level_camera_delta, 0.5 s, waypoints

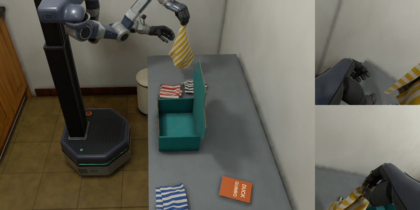R 141 881 1581, 32 93 -19, 80 -37 -47, 0, tips 16 44 122, 21 58 125, 4 58 124, -13 55 122, -28 57 109. L 69 1055 1692, 68 38 -63, -70 7 -71, 43, tips 15 -18 124, 21 -76 125, 4 -76 125, -12 -76 122, -27 -78 109. Base. Camera 2044, 0 69 72, 100 0 0

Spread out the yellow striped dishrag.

R499500497500505500501t500505498i500495498m500499499r500500500l500500500 L511497470488490498501t500500500i500500500m500500500r500500500l500500500 B500500500
